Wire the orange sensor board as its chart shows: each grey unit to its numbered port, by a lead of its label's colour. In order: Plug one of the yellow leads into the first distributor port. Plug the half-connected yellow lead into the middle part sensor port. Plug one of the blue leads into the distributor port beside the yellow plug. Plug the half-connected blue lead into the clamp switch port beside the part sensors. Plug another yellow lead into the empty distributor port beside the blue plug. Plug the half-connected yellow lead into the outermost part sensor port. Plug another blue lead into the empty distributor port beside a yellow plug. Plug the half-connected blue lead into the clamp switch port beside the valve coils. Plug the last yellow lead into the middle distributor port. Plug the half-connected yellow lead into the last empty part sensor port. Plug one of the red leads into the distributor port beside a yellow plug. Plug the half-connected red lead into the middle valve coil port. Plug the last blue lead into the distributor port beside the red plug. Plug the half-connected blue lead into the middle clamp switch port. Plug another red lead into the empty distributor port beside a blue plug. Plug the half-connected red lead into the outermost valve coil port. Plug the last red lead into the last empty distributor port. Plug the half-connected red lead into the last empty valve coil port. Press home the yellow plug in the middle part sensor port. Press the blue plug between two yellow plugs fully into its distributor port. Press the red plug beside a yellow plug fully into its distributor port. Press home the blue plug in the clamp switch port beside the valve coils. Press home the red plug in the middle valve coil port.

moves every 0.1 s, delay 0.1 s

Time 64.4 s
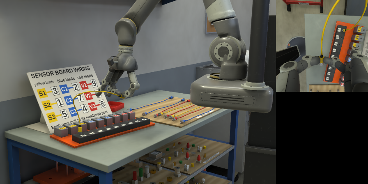C511 R484573606488598487422499563006t500483658i530602674m500512661r470595676e559433602

R471499513480505517500
R471501514481505518500
R468502515480506519500
R464504516479508520500e497532565
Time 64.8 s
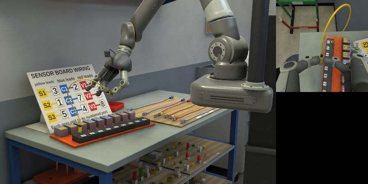C511 R471572611465586462426500568006t500483658i530602674m500512661r470595676e558438619

R461506517480510521500e494538563
R459509517483513521500e493543560
R458512516485515519500e487545550
R460516514489517516500e482543537
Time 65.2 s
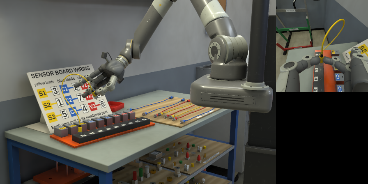C511 R453573617437558449436500577006t500483658i530602674m500512661r470595676e555453644

R461520513494519512500e480538526
R463522511496520507500e472529509
R464522511499520501500e464516490
R465521510501520497500e462507478
